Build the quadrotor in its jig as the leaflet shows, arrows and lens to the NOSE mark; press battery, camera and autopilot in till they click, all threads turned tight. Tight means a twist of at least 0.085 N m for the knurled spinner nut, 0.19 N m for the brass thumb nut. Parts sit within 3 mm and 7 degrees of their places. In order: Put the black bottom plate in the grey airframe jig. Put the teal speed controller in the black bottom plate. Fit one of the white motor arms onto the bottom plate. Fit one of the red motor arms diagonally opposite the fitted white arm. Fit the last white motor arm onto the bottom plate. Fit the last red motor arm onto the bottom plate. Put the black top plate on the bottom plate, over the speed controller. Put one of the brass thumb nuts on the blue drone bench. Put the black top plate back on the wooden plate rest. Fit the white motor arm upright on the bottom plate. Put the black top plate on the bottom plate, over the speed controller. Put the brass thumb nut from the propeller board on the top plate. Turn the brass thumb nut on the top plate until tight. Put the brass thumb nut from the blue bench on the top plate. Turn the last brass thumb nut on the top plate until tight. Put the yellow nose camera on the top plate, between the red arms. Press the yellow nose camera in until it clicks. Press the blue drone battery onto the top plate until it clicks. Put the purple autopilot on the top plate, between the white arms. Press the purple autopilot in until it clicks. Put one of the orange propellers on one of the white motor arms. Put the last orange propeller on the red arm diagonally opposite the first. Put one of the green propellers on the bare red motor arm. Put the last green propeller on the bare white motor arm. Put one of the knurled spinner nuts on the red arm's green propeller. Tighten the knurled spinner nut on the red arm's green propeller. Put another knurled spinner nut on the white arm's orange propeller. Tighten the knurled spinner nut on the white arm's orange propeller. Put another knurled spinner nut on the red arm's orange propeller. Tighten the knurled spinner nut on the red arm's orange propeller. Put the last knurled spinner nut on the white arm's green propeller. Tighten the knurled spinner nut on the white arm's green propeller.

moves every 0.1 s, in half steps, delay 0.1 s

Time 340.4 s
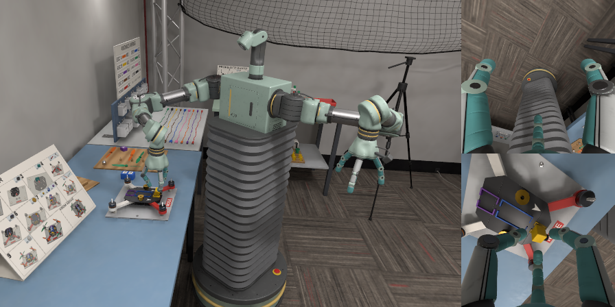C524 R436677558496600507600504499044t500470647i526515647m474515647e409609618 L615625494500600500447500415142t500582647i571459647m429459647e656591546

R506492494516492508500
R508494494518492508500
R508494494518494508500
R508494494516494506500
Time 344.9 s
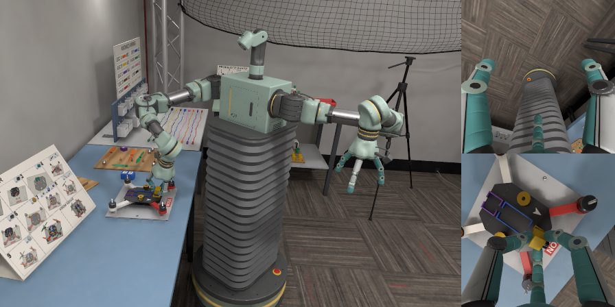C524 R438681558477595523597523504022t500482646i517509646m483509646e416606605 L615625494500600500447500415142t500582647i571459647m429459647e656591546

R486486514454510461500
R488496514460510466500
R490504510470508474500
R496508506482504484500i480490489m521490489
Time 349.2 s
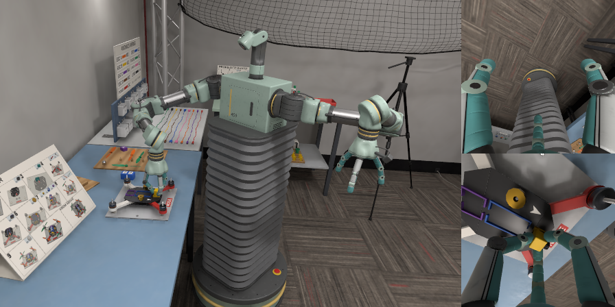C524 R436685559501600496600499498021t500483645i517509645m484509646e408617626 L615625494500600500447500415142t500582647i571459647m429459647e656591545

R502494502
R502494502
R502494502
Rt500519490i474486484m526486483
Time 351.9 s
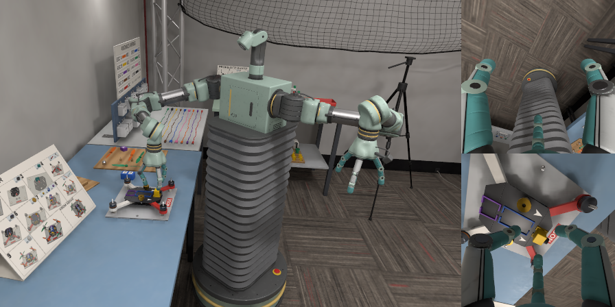C524 R431675565500600497600499497065t500459647i535520647m465520646e404610635 L615625494500600500447500415142t500582647i571459647m429459647e656591546

R387488627502506500500
R382498631
R382506631504506500500
R382512631
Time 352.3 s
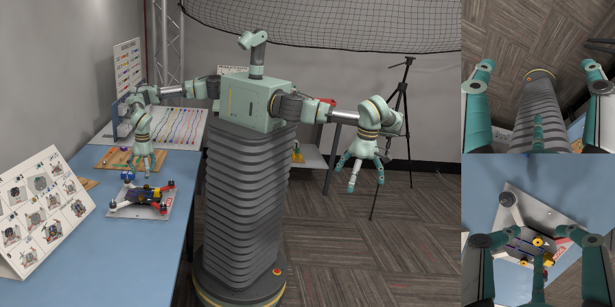C524 R413674584501600498600499495066t500459647i536520647m465521646e401606657 L615625494500600500447500415142t500582647i571459647m429459647e656591546

R385520629504504500500
R389530625502504500500
R407540607502504502500
R431550579
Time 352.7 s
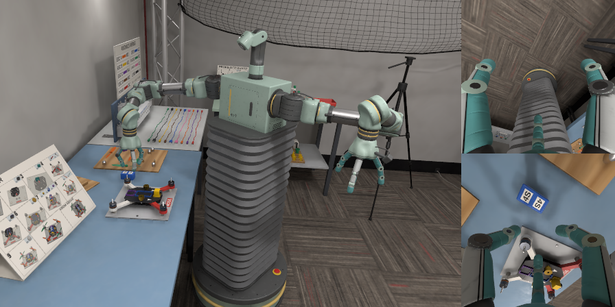C524 R396677603501600499600499492066t500459647i536520647m465521646e402605674 L615625494500600500447500415142t500582647i571459647m429459647e656591546

R459546550
R480534524
R492518510
hold
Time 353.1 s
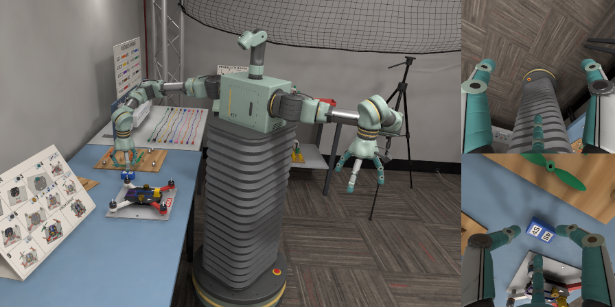C524 R388684611500600500600500492066t500459647i536520647m465521646e403607678 L614625494500600500447500415142t500582647i571459647m429459647e656591546

hold
hold
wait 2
R502498500
hold
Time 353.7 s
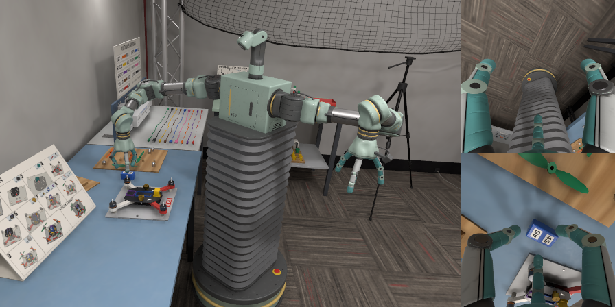C524 R388685611500600500600500492066t500459647i536520647m465521646e403607678 L614625494500600500447500415142t500582647i571459647m429459647e656591546

hold
R502498500
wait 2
R502510500
R504524498500502498500
R504538500
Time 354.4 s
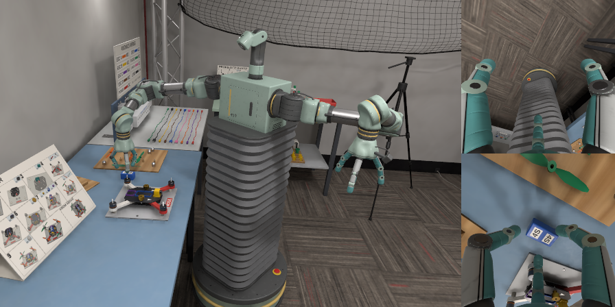C524 R388685611500600500600500492066t500459647i536520647m465521646e403608677 L615625494500600500447500415142t500582647i571459647m429459647e656591546

R502542500
R500534502e500510490
R500522502
hold
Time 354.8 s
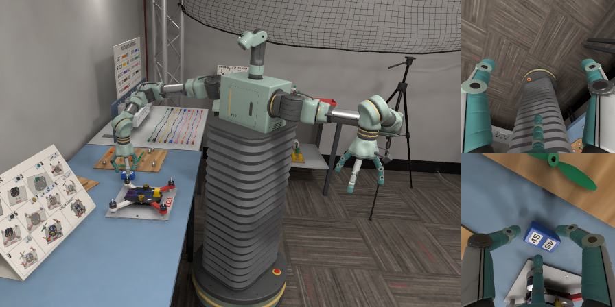C524 R389691611501600500600499491066t500459647i536520647m465521646e404610676 L614625494500600500447500415142t500582647i571459647m429459647e656591546

hold
hold
Rt500504500i496498500m503498500
Rt500505500m504498500
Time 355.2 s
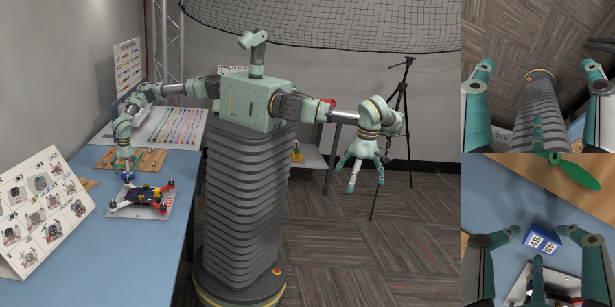C524 R389693611501600500600499491065t500460647i535520647m465520646e403610675 L615625494500600500447500415142t500582647i571459647m429459647e656591546

Rt500505500i496498500m504498500
Rt500505500i496498500m504498500
Rt500505500i496497500m504497500
Rt500505500i496497500m504497500
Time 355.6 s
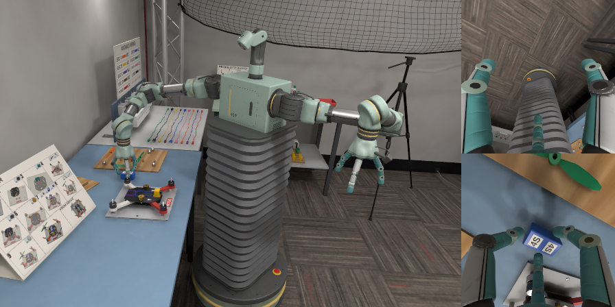C524 R389693611501600500600499491054t500466647i531518647m469518646e403610675 L614625494500600500447500415142t500582647i571459647m429459647e656591546

Rt500505500i496498500m504498500
Rt500505500i495498500m504498500
Rt500502500i495498500m504498500
Rt500499500i496497500m504498500
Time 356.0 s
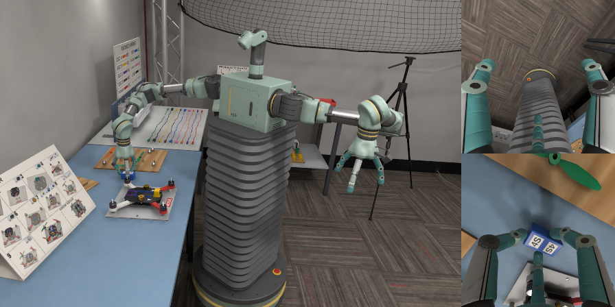C524 R389693611501600500600499491043t500472647i526515647m474515646e403610675 L614625494500600500447500415142t500582647i571459647m429459647e656591546

Ri500499500m504498500
Rm504498500
Rt500504499i495497498m504498499
Rt500511497i486493495m511493495
Rt500517494i479489490m518490491
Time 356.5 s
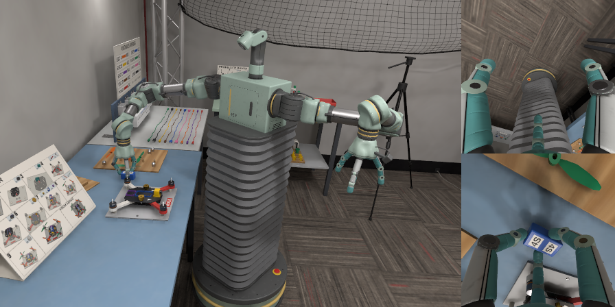C524 R389693611501600500600499491039t500471646i525513647m478513647e403610675 L615625494500600500447500415142t500582647i571459647m429459647e656591546

Rt500514495i482490492m517491492
Rt500510496i486492494m514493494
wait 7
R500484502
R502468500
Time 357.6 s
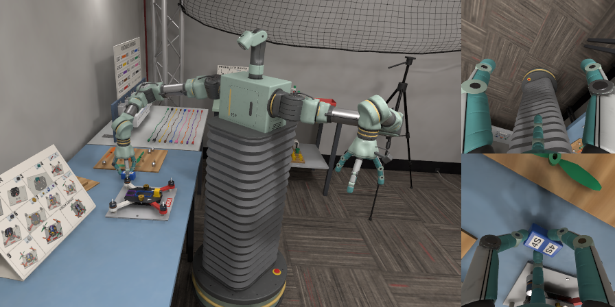C524 R389693611501600500600499491036t500474646i523513646m478512646e404610675 L614625494500600500447500415142t500582647i571459647m429459647e656591546

R504444494
R510424484
R524410462500498500500i485492493m515494493
R541404436t500512495i482490492m517493492
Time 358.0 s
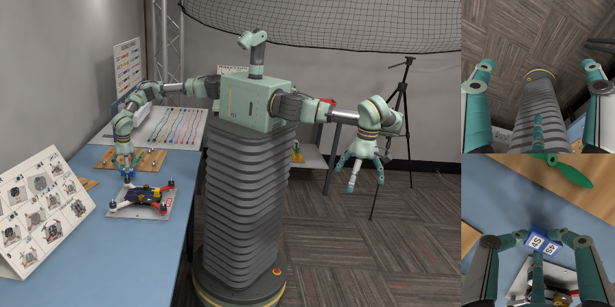C524 R389685609501600500600499491036t500474646i523513646m478512646e403606676 L614625494500600500447500415142t500582647i571459647m429459647e656591546

R557414409500496500500t500514495i480489491m519491491
R569430389500496500500t500514494i479489490m520491490
R575450377500496500500
R579468371500496500500
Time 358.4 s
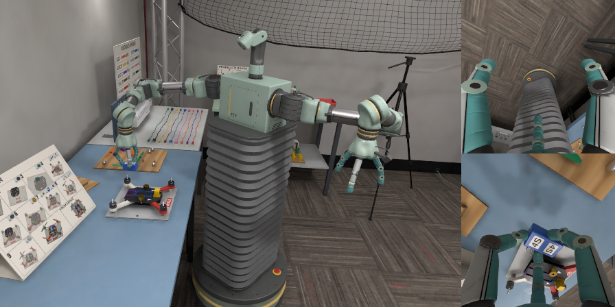C524 R398672596500600500600500493035t500474646i523513646m479513646e401603663 L615625494500600500447500415142t500582647i571459647m429459647e656591546

R580484367500496500500
R582498369500496500500
R577514373
R571528385498496500500
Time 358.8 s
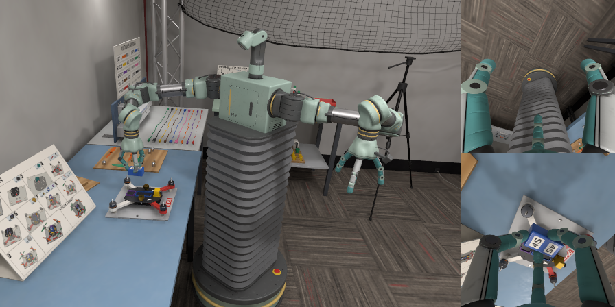C524 R410670575500600500600500495035t500474646i523513646m479513646e402605642 L615625494500600500447500415142t500582647i571459647m429459647e656591546

R555542413
R537546442
R518538472
R508524490
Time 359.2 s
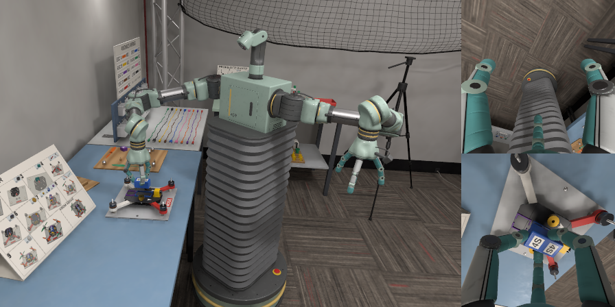C524 R419677561500600500600500496035t500474646i523513646m479513646e405610629 L615625494500600500447500415142t500582647i571459647m429459647e656591546

hold
hold
hold
hold
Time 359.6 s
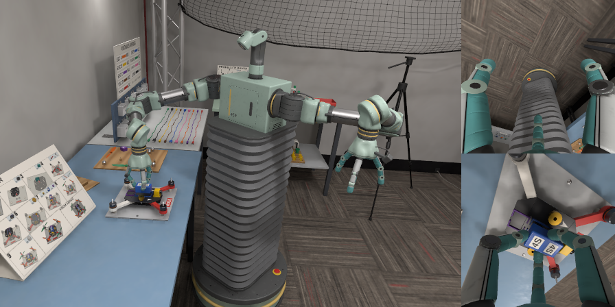C524 R419679560500600500600500496035t500474646i523513646m479513646e406611629 L615625494500600500447500415142t500582647i571459647m429459647e656591546

R500500502498500498500t500520491i471485483m527487484
R502504502494498496500t500521490i470484482m529486483
R502508502490498492500i469484482
R502510502490498492500i469484481m529485483
R502512502
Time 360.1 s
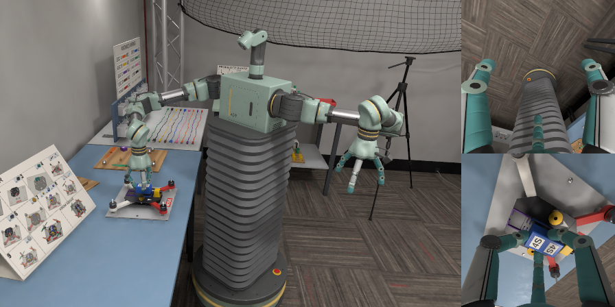C524 R419680559503600497600497497034t500475645i523513646m479513645e406613631 L615625494500600500447500415142t500582647i571459647m429459647e656591546

R500510504
R496504508
R492502510
R490502512
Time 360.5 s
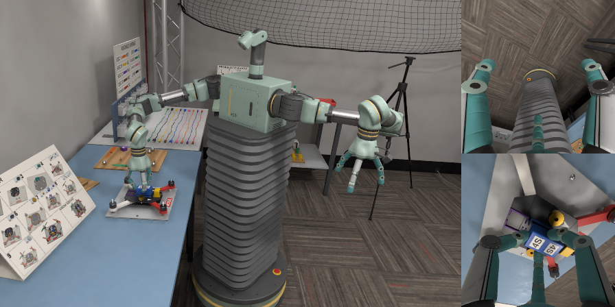C524 R420681559505600495600495497034t500475645i523513646m479513645e406614632 L615625494500600500447500415142t500582647i571459647m429459647e656591546

R492502510
R496502506504500502500
R502500502506500504500
R506502498510500508500
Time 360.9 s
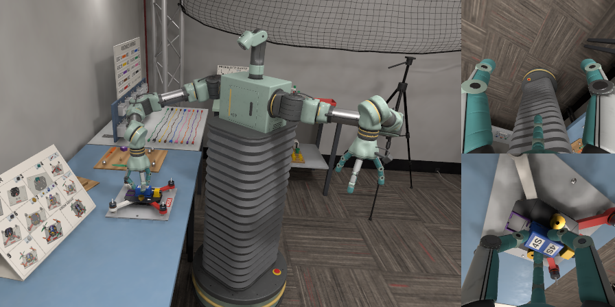C524 R418682560504600495600495497034t500475645i522513646m479513646e405614632 L615625494500600500447500415142t500582647i571459647m429459647e656591546

R506502496508500508500
R504500498506500506500i469484481m530487482
R504500500
hold
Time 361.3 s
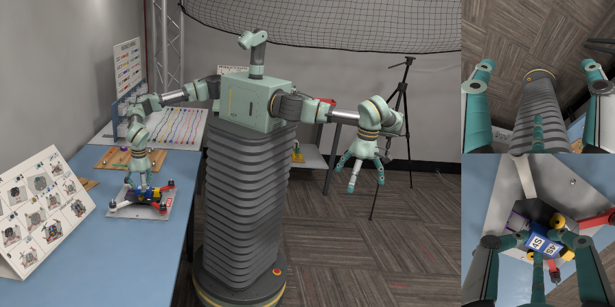C524 R419683560501600499600499497034t500475645i523513646m479513645e406613629 L615625494500600500447500415142t500582647i571459647m429459647e656591546

hold
R502504502
R502506502
R502510502
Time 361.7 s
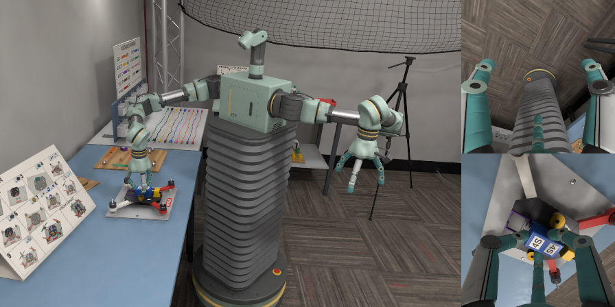C524 R419683560500600500600500497034t500475645i523513646m479513645e406613629 L615625494500600500447500415142t500582647i571459647m429459647e656591546

R502514502
R502520502
R502524504i468486481m529487483
R502524504
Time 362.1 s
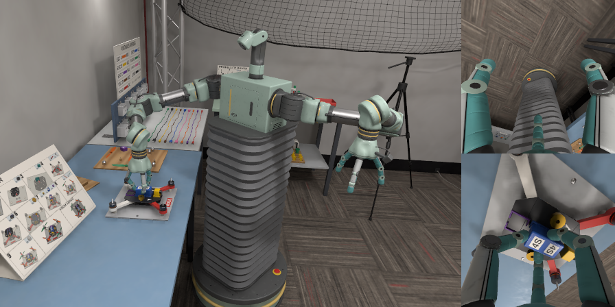C524 R419683560500600499600500497034t500475645i523512645m480513645e407614628 L615625494500600500447500415142t500582647i571459647m429459647e656591546

Rt500521490i470484483m526484484
R502514504
R502506504
R502500504
R502494504
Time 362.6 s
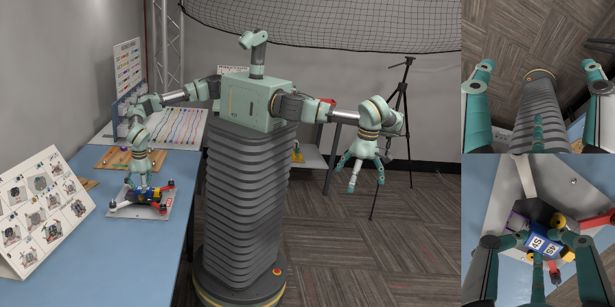C524 R419683560500600500600500497034t500475645i523512645m479512645e407614628 L615625494500600500447500415142t500582647i571459647m429459647e656591545

hold
hold
hold
Rt500517493i477488488m521488489
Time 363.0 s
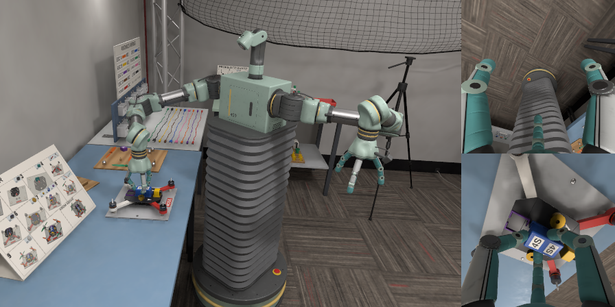C524 R419683560500600500600500497034t500475645i523512645m479512645e406614629 L615625494500600500447500415142t500582647i571459647m429459647e656591546

Rt500506498i492496497m508496497
Rt500499500i501500500m500501500
R500496502t500498500i502501500m499501500
R500496502t500498500i502502500m498501500
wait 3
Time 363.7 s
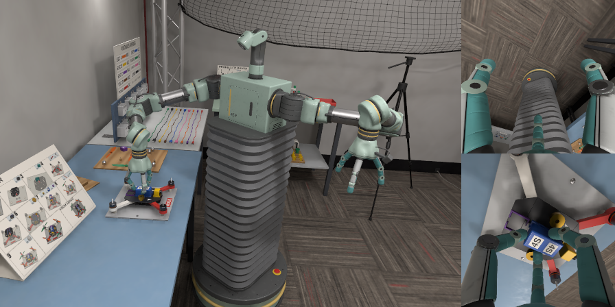C524 R419683560500600500600500497041t500471646i526514646m476513646e406613629 L615625494500600500447500415142t500582647i571459647m429459647e656591546

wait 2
R500496502
R500484504i501501500m498502500
R500470506t500499500m497502500
R494458520500498500500i501501500
R486456538500494500500t500498500i501501500
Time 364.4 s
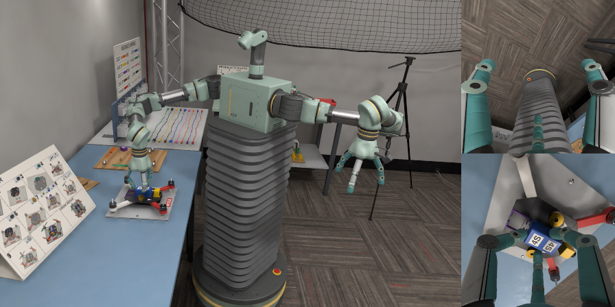C524 R419680560500600500600500498045t500470646i527515646m474515646e406612629 L615625494500600500447500415142t500582647i571459647m429459647e656591546

R469460574500486500500t500498500m499501500
R455468609500480500500i501501501m499501501
R442476639500474500500t500498501m499501501
R436482655500470500500m499501501
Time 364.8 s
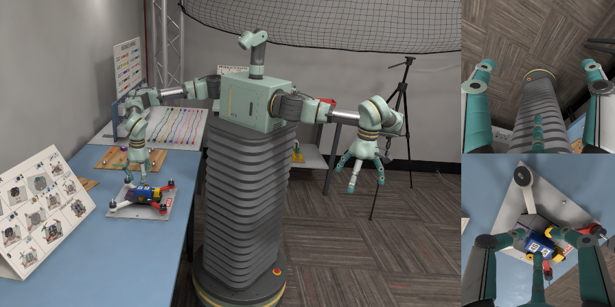C524 R415675571500600500600500505048t500468646i528516646m472516646e403608637 L615625494500600500447500415142t500582647i571459647m429459647e656591546

R434488661500468500500
R434492663500468500500
R434496663500468500500
R434498663502468500500
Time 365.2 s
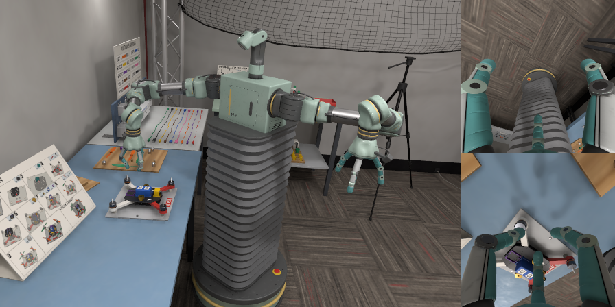C524 R403673598500600499597500523050t500467647i528516647m472516647e401603668 L615625494500600500447500415142t500582647i571459647m429459647e656591546

R434502665502468500500
R432502665502468500500
R432504665500468500500
R432504663500468500500
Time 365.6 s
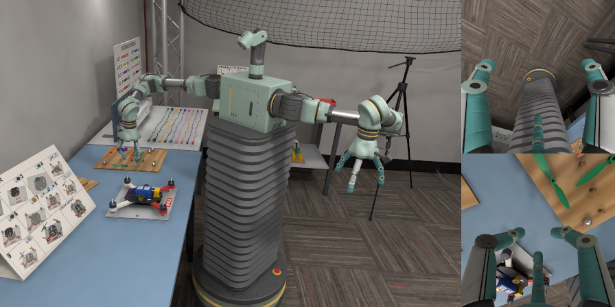C524 R392673623500600500592500540050t500467647i528516647m472516647e407599691 L615625494500600500447500415142t500582647i571459647m429459647e656591546

R434506663500468500500
R434508663500468500500
R434510663500468500500
R432512663500468500500
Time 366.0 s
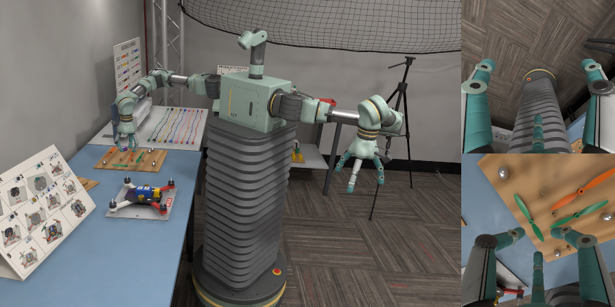C524 R382675648501600500584500555050t500467647i528516647m472516647e415595707 L614625494500600500447500415142t500582647i571459647m429459647e656591546

R432516661500468500500
R434518661500468502500
R438524655500470502500
R442528643500472502500e518500518
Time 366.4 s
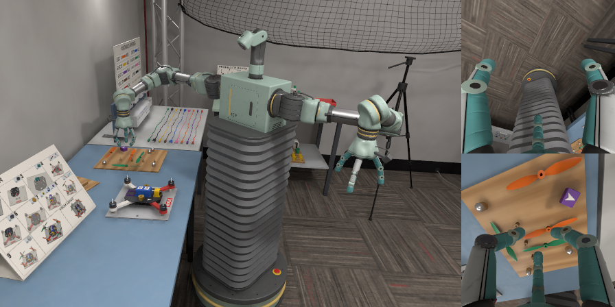C524 R371678673501600499573500568050t500467647i528516647m472516647e421593715 L614625494500600500447500415142t500582647i571459647m429459647e656591545

R457536612500478502500e506506504
R469538576502484502500e498510496
R486532542e494508492
R494520518e494504492
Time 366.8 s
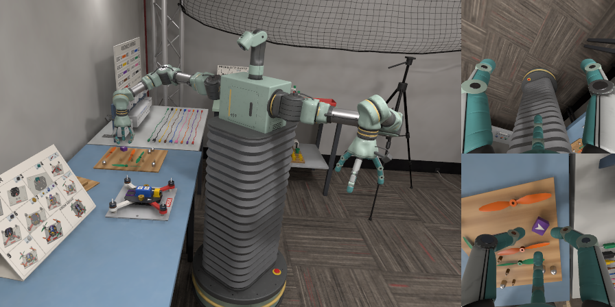C524 R365684688500600500566500575050t500467647i528516647m472516647e422594715 L614624494500600500447500415142t500582647i571459647m429459647e656591545

Re498502494
hold
hold
hold
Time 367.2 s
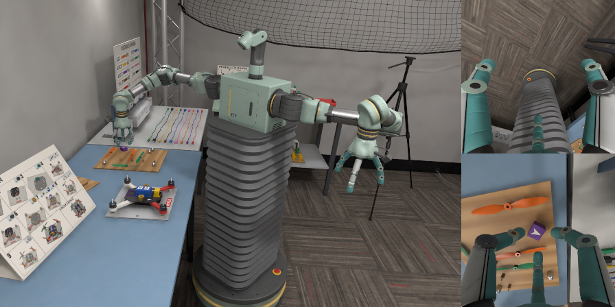C524 R365685689500600500566500575050t500467647i528516647m472516647e421594715 L614624494500600500447500415142t500582647i571459647m429459647e656591545

hold
R502512500498498500500
R502526498498496500500
R502540500
R502544500
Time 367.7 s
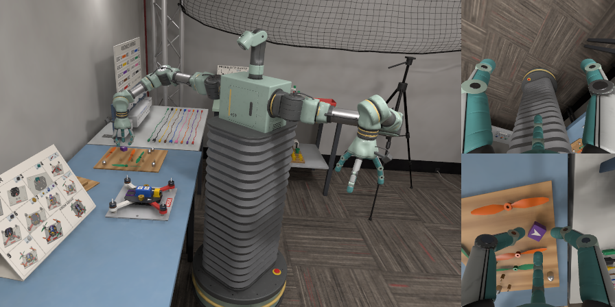C524 R365688688500600500565500576050t500467647i528516647m472516647e420595714 L614625494500600500447500415142t500582647i571459647m429459647e656591545

R502534502
R502522500
hold
hold
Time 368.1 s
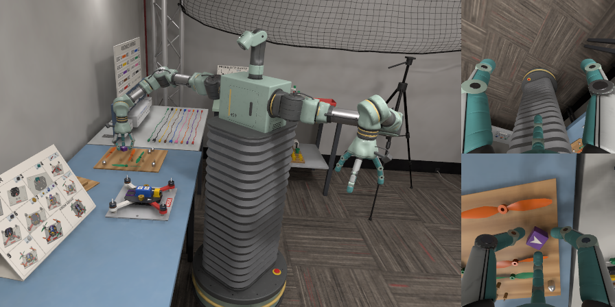C524 R365693688500600500564500577050t500467647i528516647m472516647e419596712 L614624494500600500447500415142t500582647i571459647m429459647e656591545

hold
Rt500505500i496498500m504498500
Rt500506500i495497500m505497500
Rt500506500i495497500m505497500
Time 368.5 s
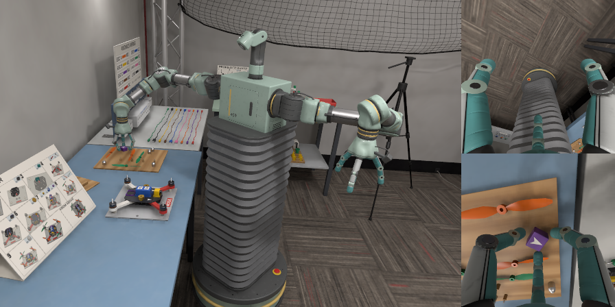C524 R365694688500600500564500577043t500471647i526515647m474515647e419596712 L614624494500600500447500415142t500582647i571459647m429459647e656591545

Rt500506500i495497500m505497500
Rt500506500i495497500m505497500
Rt500506500i495497500m505497500
Rt500503499i495498498m504498498
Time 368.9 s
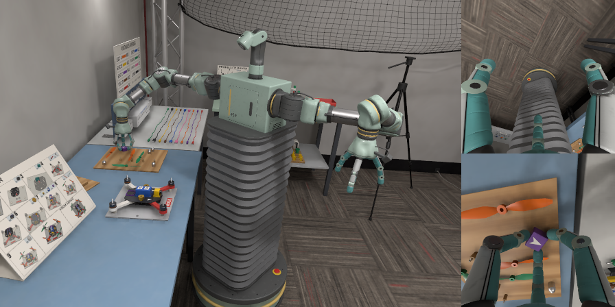C524 R365693688500600500564500577034t500476647i522512648m478513648e419596712 L614624494500600500447500415142t500582647i571459647m429459647e656591545

Rt500509496i487493494m512493494
Rt500515493i480489489m520489489
Rt500516492i478488488m522488488
Ri479489489
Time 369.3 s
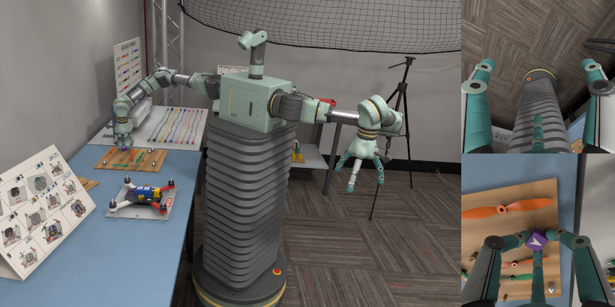C524 R365694688500600500564500577031t500478646i521511646m479512646e419596712 L614624494500600500447500415142t500582647i571459647m429459647e656591545

hold
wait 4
R502484500
R502470496
R508458478500504500500
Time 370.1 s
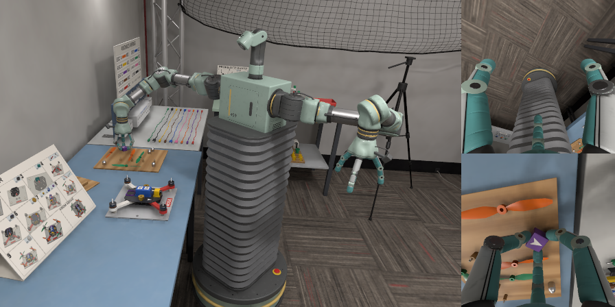C524 R365693688500600500564500577031t500479646i521512646m479512646e419596712 L614624494500600500447500415142t500582647i571459647m429459647e656591545

R517452454500510500500
R529452418500516500500
R539452386500522500500
R548454363500528500500
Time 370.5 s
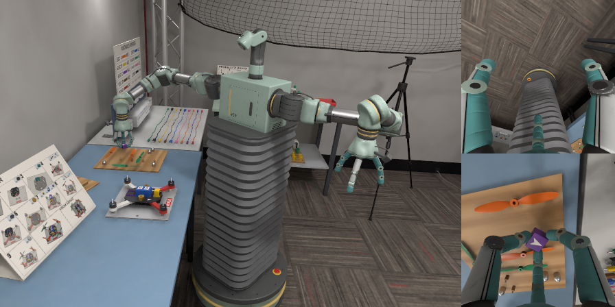C524 R367686680500600500568500573031t500479646i521512646m479512646e420594713 L614624495500600500447500415142t500582647i571459647m429459647e656591545

R552458351500530500500t500514494i478489489m522490489
R554462347500532500500
R554466345500532500500
R554470345500532500500e453512427
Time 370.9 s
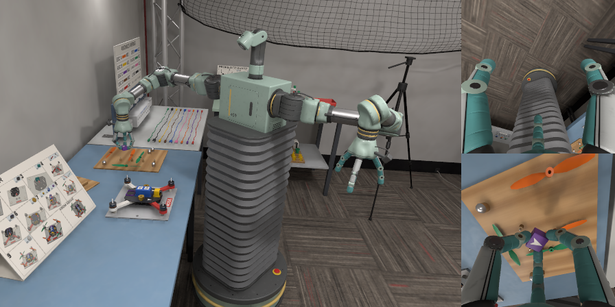C524 R375680657500600500579500562031t500479646i521512646m479512646e416596707 L614625494500600500447500415142t500582647i571459647m429459647e656591545

R554474345500532500500e449508415
R554476345500530498500
R554476345498530498500
R554478345498530500500
